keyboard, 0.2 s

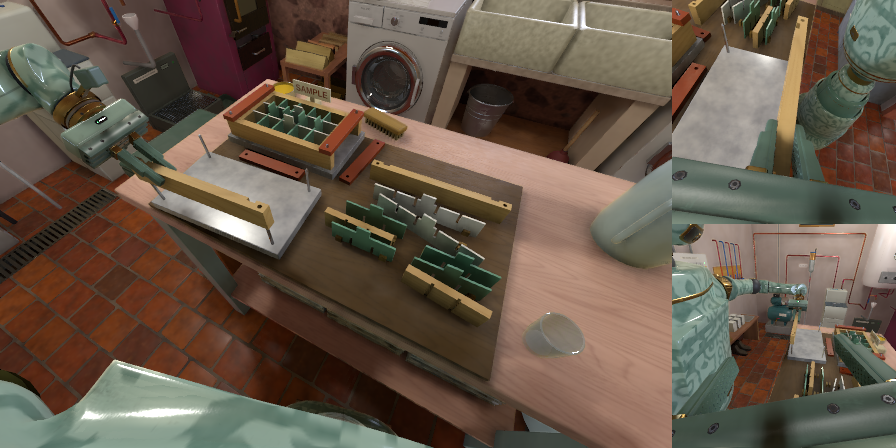R 274 120 114, -95 13 27, 23 -25 94, 110. L -303 331 352, 71 63 -31, -41 0 -91, 17. Base. Camera 462, 0 81 59, 100 0 0

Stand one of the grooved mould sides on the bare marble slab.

L> f8 x17
